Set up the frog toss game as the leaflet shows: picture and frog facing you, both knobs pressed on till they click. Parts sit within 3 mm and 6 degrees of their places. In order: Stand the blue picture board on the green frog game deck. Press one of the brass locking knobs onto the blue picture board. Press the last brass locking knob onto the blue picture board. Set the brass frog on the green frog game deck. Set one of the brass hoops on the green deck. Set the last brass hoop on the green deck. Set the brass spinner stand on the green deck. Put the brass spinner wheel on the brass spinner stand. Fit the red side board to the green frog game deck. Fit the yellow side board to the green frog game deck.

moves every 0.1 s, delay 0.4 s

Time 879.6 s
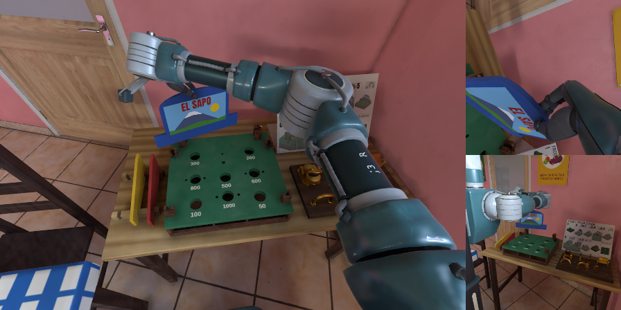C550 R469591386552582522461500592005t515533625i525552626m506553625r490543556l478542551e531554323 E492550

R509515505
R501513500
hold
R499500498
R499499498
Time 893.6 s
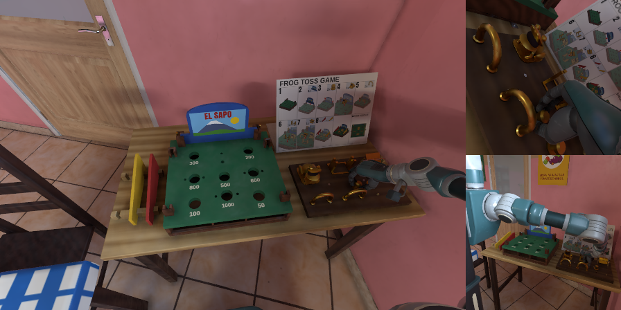C550 R611665350508599507438500579016t516531624i524561625m506564625r491541559l479539553e617569264 E492550

R499488499
R497478499
R492472500
R484470502t499507498r500501499l500501500
R474465505t499508498i500497499m500495498
R467462507t499509498i500496499m500494498
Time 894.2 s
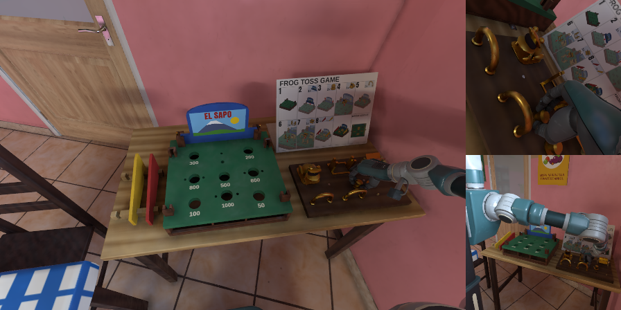C550 R611662351508599507438500579016t516531624i523561625m506564625r490542557l478541551e617568263 E492550

R463461507t500510497
R463460507
R463460507
R464460507
R464461507
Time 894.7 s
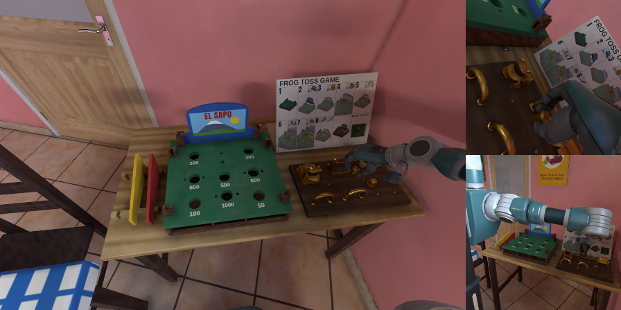C550 R599645354509599507438500579016t515532624i524561625m506564625r490543556l478542551e619561259 E492550

R463461507
R462462507
R460463508
R457468509e492502524
R455473509t500508498i499496499m500493497
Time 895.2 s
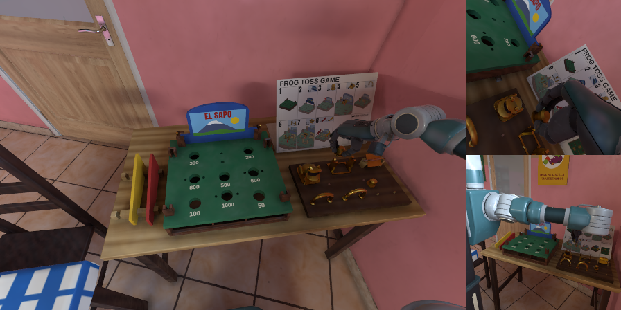C550 R580623358508599507438500579015t515533624i524561625m506564625r490543556l478542551e619559260 E492550

R453478510
R450484510
R448489511
R448494511
R448497511e475503535
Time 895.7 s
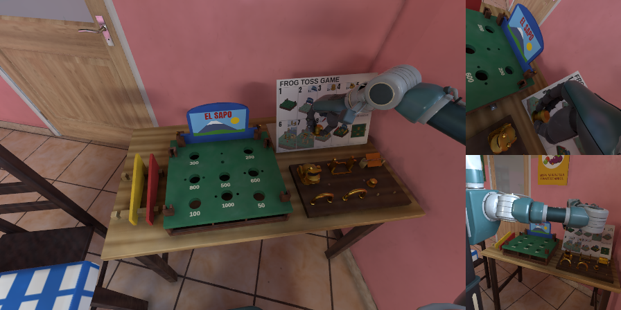C550 R558606364508599507438500579015t515532624i524560625m506564625r490543556l478542551e615561271 E492550

R448499511
R448498511
R448499511
R448499511
R448499511
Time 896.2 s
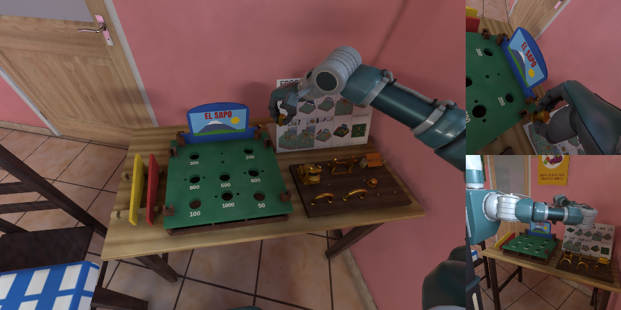C550 R530602370509599507438500578015t515532624i524560625m506563625r490543556l478542551e603564291 E492550

R448499511
R447499510e458499524
R447499510e458496521
R448499511
R448499511
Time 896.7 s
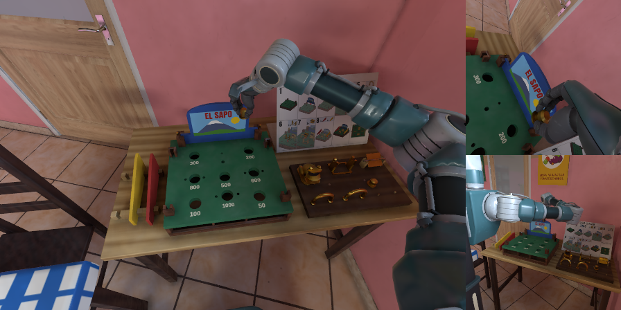C550 R502602377509599506438500578015t515532624i524560625m506563625r490543556l478542551e584566308 E492550

R448499511
R448499511501500501500
R448501511
R449507511
R453515510
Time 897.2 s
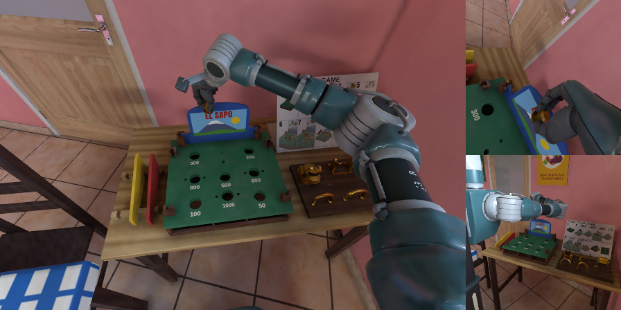C550 R474603383509599506438500578015t515532624i524560625m506563625r490543556l478542551e560565319 E492550

R465529507e458508497
R479541504e472514496
R492544502
R499541500
R501533499
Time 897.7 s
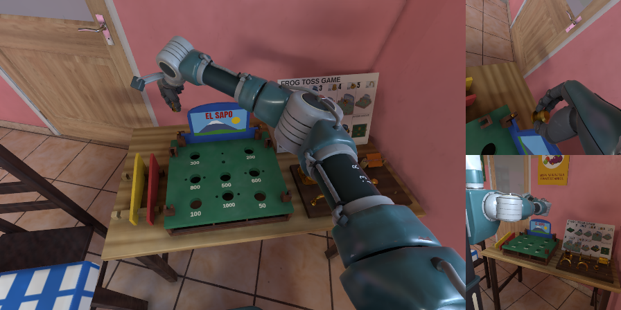C550 R448607389508599507438500578015t515532624i524560625m506563625r490543556l478542551e532565322 E492550

R500525499
R500513498
R500504498
hold
hold
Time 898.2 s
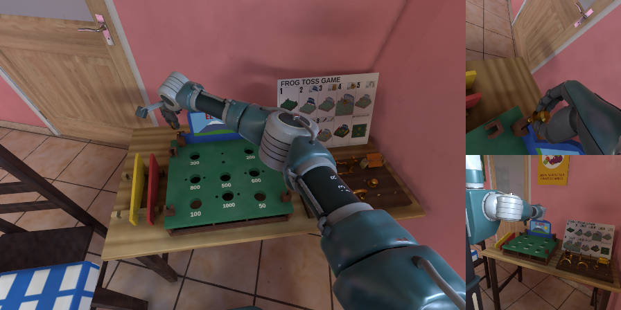C550 R444628390508599507438499578015t515532624i524560625m506563625r490543556l478542551e524574320 E492550

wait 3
R500499498
hold
hold
R500501498501500501500
R501503498504500503500
R501504498506500504500
R501504498505500503500
R499504498
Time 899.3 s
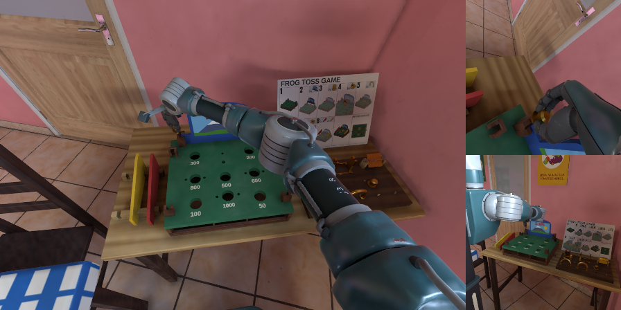C550 R444631390508599507438499578015t515532624i524560625m506563625r490543556l478542551e524576319 E492550

R499503499501500500500
R499504499
R500504498
R500505498
R500506499
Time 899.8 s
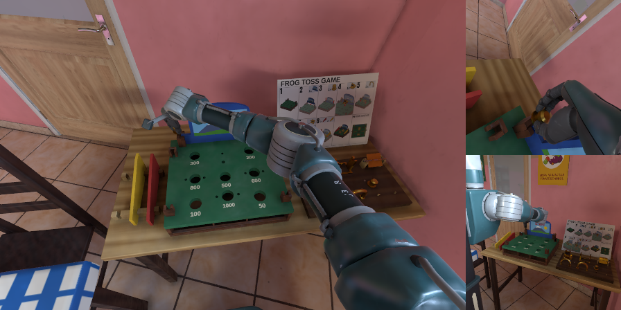C550 R444633390503599514438491578015t515532624i524560625m506563625r490543556l478542551e528579319 E492550

R500505499
R500502498
hold
R500500499
hold
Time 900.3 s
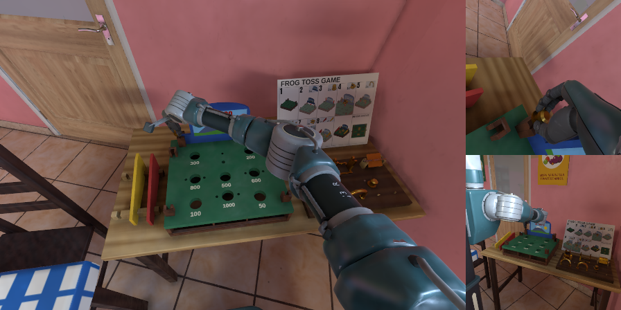C550 R445636390503599514438491578015t515532624i524560625m506563625r490543556l478542551e528581319 E492550

hold
R499504499
R499508499
R500511498
R500515499500500500500
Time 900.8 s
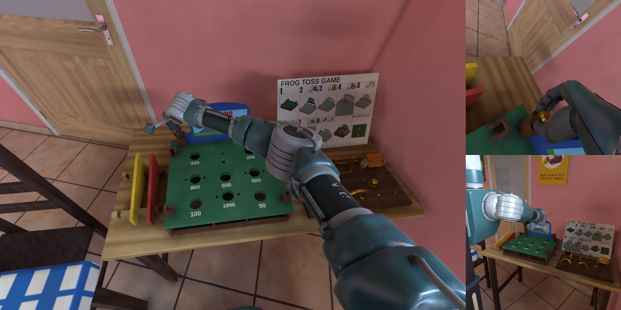C550 R445637390503599514438491578015t515532624i524560625m506563625r490543556l478542551e528581318 E492550

R501516499
Rt502510498m500496499
R500513500
R500509500
R500503500e502498501
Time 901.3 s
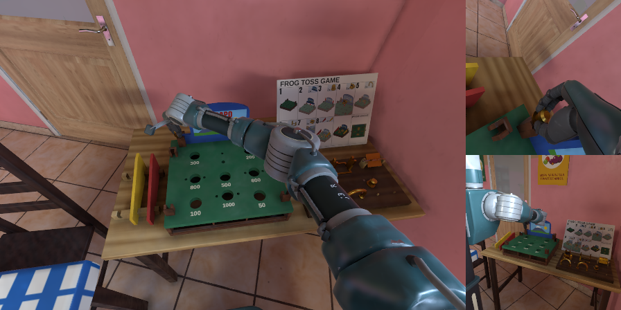C550 R444637391503599515438490578014t514532623i524560625m506563625r490543556l478542551e526582319 E492550

R500498500e503495502
R500496499
hold
hold
Rt501508498i499497499
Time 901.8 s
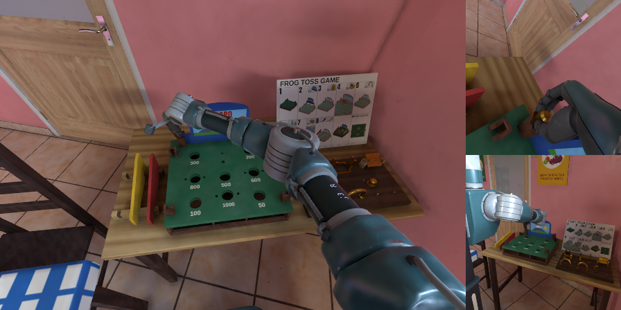C550 R444637391503599515438490578014t514533624i524560625m506563625r490543556l478542551e526581319 E492550

Rt500503499i500499499m500498499
Rt500499500i500501500m500501500
Rt500499500i500501500m500501500
R500498499t500498500i500502500m500502500
Rt500498500i500502500m500502500
Rt500496500i500505500m500505500r500500501l500500501
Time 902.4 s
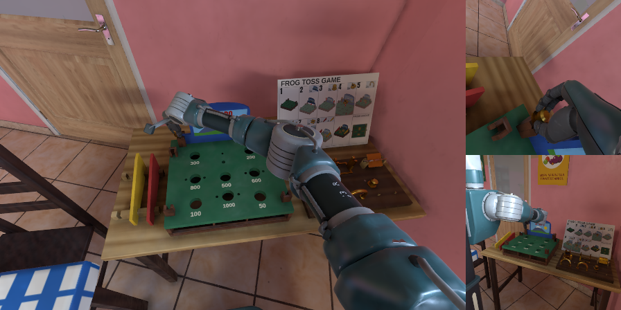C550 R445637390503599514438491578015t515532624i524561625m506564626r490543556l478542551e528580318 E492550

Rt500493500i500507500m500505500r500499502l501498503
Rt500495500r500498506l500499503
Rr500499504l501498505
R499499498i499501500l500500503
R499489498r500500502l500500503
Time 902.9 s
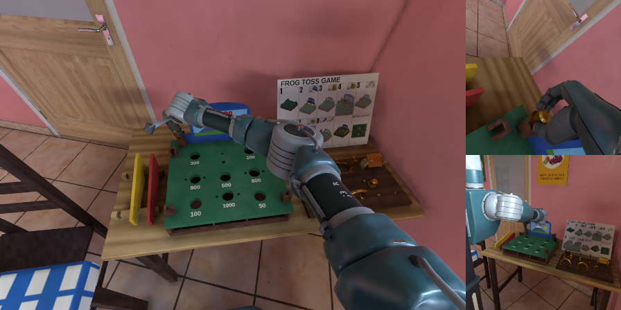C550 R445636390503599515438490578025t515527624i524566625m506569626r490543557l478542552e528580319 E492550

R499478499t501498500i500501500m500501499l500500502
R500469499r500500502
R500464498m500501500r500500502l501500501
R502456497r500500502l501500501
R506451496e509476506
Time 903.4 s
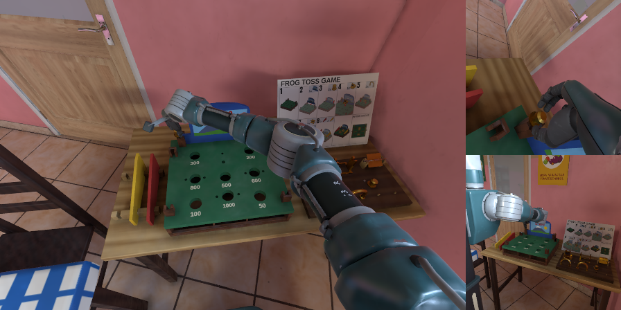C550 R445633390503599515438490578033t514523624i523571625m506571626r490541563l478540557e528580319 E492550

R521457492499501500500r500499501l500499501e524479505
R537469488498502500500r500499501e539488502
R548482486498502500500e549495498
R552492485498502501500
R552498484498502500500
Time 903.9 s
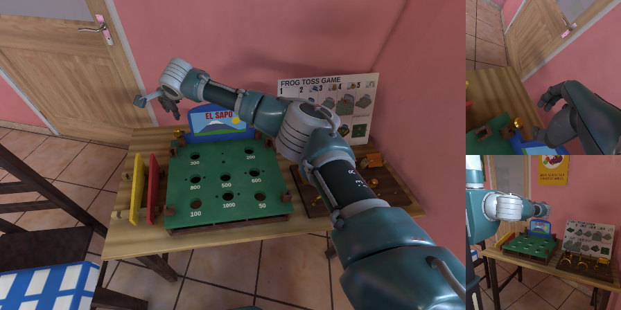C550 R447611389503599515438490578035t515522624i524571625m506572625r490541565l479540559e532570322 E492550

R552500483498502500500
R552500483498502500500
R552501484497502500500e547500481
R552501484497502500500e544498479
R552501484498502500500e544499475
